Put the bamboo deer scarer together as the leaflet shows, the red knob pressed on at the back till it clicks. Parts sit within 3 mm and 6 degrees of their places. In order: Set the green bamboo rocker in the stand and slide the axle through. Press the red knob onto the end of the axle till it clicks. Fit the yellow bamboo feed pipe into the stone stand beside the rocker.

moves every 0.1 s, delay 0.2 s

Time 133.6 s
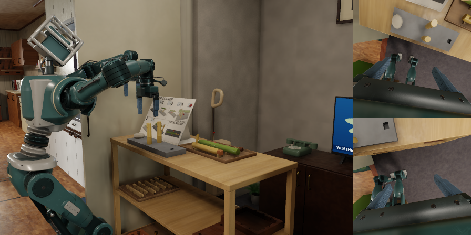C509 R470553579500600500567500426110e451506507 L441540657500600500567500426110e376503689

hold
B501499498
B504496492
B508491483
B513486474
B517482465
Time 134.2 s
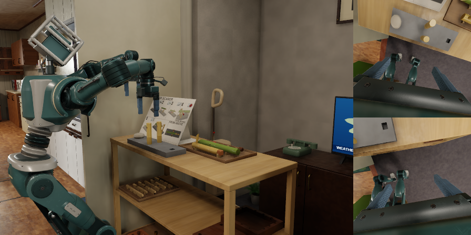C509 R471553577501600500565500424110e451506504 L445540655500600500565500424110e380503689

B520479458
B523475451
B526471444
B528467438
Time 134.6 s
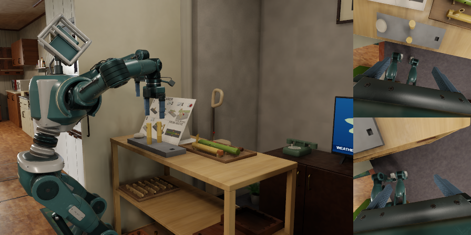C509 R481553561501600500556500417110e452506492 L464540642500600500556500417110e403503683

B531464432
B533463429
B534461426
B535459422
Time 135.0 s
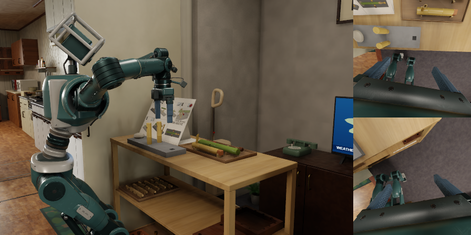C509 R492553533501600500538500408110e450506471 L491540616500600500539500408110e439503668

B535458421
B535458421
B535459422
B535459423
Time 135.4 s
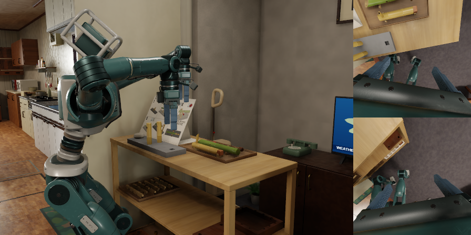C509 R497553498501600500516500401110e442507447 L515540578500600500516500401110e477503641

B534460425
B533462428
B531465433
B528468438
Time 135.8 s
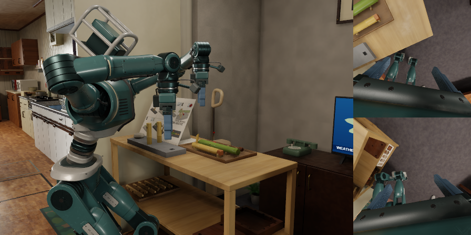C509 R495553464501600500494500400110e430507426 L530540538500600500494500400110e507503608

B525472445
B523475451
B520479458
B516483466
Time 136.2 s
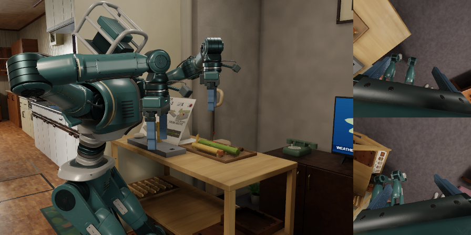C509 R488553439501600500477500403110e418507413 L535540507500600501478500403110e524503579

B512487474
B508491483
B504495491
hold
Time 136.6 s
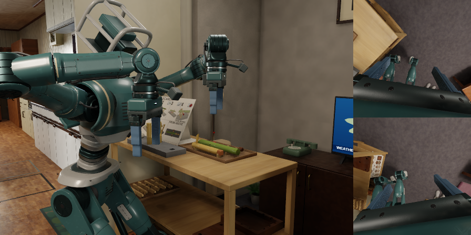C509 R483553427501600500469500405110e411506407 L536540491500600501470500405110e531503564

hold
hold
hold
hold
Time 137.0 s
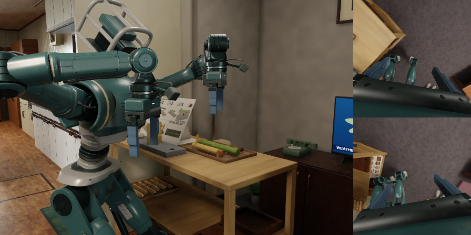C509 R483553427501600500469500405110e411506407 L536540490500600500469500405110e531503563

hold
R501501502499504500460 L505505506501497499460
R502503504499509500460 L511511512501492499460
R504506507498517499460 L521520523502485498460
R505508509497524499460 L528527532503479497460
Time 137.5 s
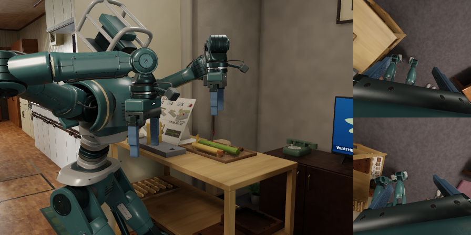C509 R483554428500600499463499407097e411505407 L538542493501600501474501403101e532503566

R504509508496528499500 L532531539504475497460
R503510507496529498500 L533532543505474497460
R502511504497530498500 L533531545505473496460
R501511502497530499500 L531531545505473496500
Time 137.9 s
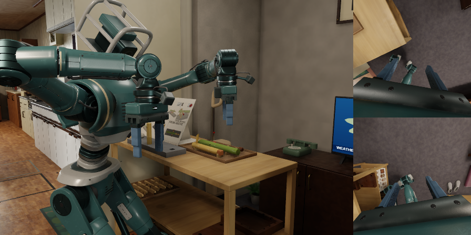C509 R485558431501600493431496428061e414499409 L551555508504600508508507401065e536508578

R500512500497530499500 L531530547506472497500
R499512498497530498500 L529529548506472498500e502509526
R497512494497530498500 L528527550506472497500
R495513491497530498500 L527525551507472497500
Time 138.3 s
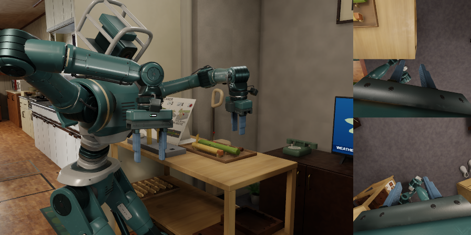C509 R485563431499599489407495464057e416494411 L564568528503598517547514413034e538513590

R494513489497530499500 L525525552507472497500
R493514487497530499500 L524524553508471497500
R492514484497530499500 L523522554508471497500
R490514482498531499500 L521521555508471497500
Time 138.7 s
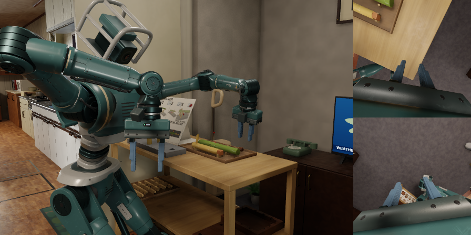C509 R483568426496599486400497508057e417493412 L574578550498596528579519442034e538518600

R488514479498531499500 L519519556508471497500
R487515477497530499500 L518518556508472497500
R486516474497529499500 L517516557508472497500
R485516472497530499500e493502500 L515515558509471497500e498508509
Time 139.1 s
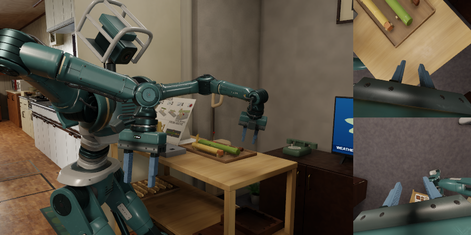C509 R478575418491599486414499551057e414495411 L583586574488593536596519482034e537523607

R484516469497530500500e494501501 L513513559510471497500e500507507
R483516467497529500500e495502500 L512512558509472497500
R482516467498528500500e495503500 L511511559509472497500
R483514469498525500500 L510509557510473497500
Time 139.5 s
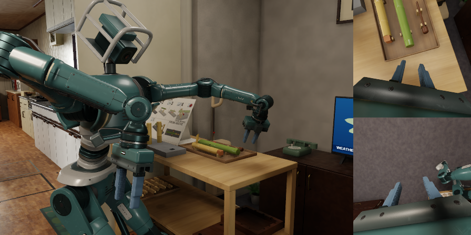C509 R471582405486598488444502583057e411497411 L589592599475588540595515526034e537527610

R488510478498517500500 L507507548509478497500
R493506487499510500500 L505505537507483497500
R497502495 L503503519503491498500
L501501506
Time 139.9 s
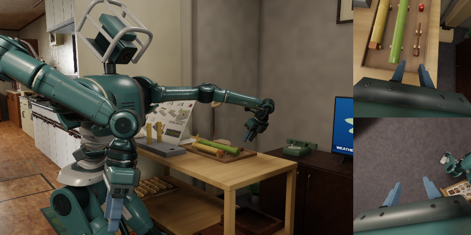C509 R466586395483598490468504595057e410498411 L592595620465585541581506558034e538533608

hold
hold
L501500500501500500500
hold
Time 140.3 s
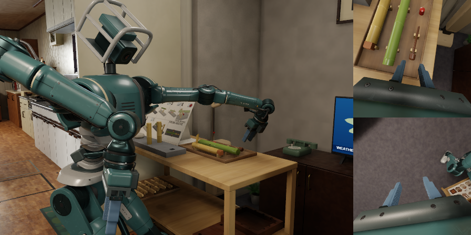C509 R466586394483598490469504595057e410498411 L592595621465585540580505560034e538534607

L500500499
hold
hold
hold
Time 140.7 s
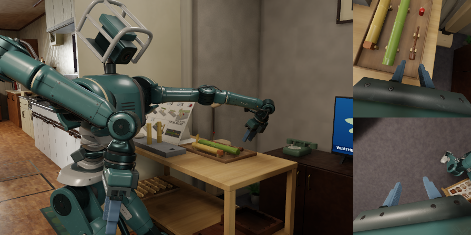C509 R466586395483598490469504595057e410498411 L592595621465584541580504560034e538534606

L498505502
L496511505500501500500
L493520509
L491526511500501500500
L490526511
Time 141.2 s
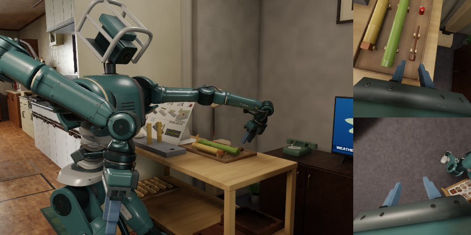C509 R466586395483598490469504595057e410498411 L590600623465584541581504559034e537535610

L491522510
L494515507
L497510504
L499504502
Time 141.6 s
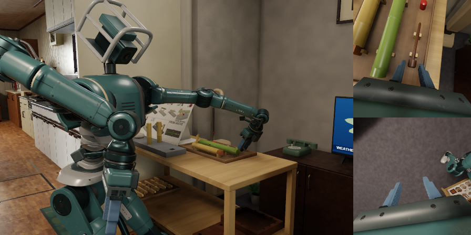C509 R466586395483598490469504595057e410498411 L587609627465584541581504559034e535538614

hold
hold
L500500500
hold
hold
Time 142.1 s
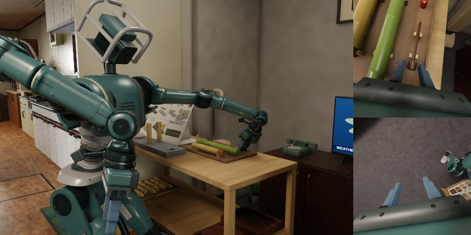C509 R466586395483598490469504595057e410498411 L586610628465584541581504559034e535539615

L500500500500500500466
hold
hold
hold
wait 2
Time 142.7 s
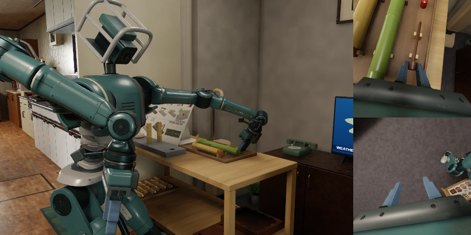C509 R466586395483598490469504595057e410498411 L586610628465584541581504559021e535539615

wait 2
L500496500
L500490500
L500478498500501500500
L500469493500503500500
L502465481500507499500
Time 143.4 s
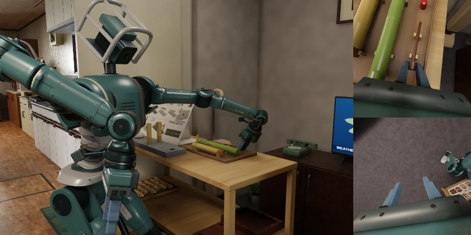C509 R466586395483598490469504595057e410498411 L587607628466584541581504559020e535536616

L503465469500512499500
L504468457501517499500
L504470450501520499500
L504471446501522499500
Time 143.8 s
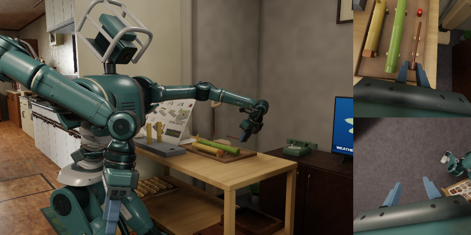C509 R466586395483598490469504595057e410498411 L587593618472585545588503547020e534527618

L503471447501524499500
L502471447502525499500e502477481
L500472448502526498500e503478480
L499472446502527498500
